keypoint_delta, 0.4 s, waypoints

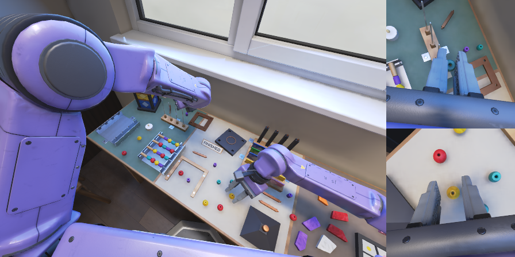R 146 579 146, -44 87 -23, -47 0 88, 33. L -50 451 490, -31 75 59, 88 0 47, 15. Base. Head 7 52. Camera 626, 0 79 61, 100 0 0

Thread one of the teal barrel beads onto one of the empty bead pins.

R500510500 L500540500487500493513500507 B500500500 E500500
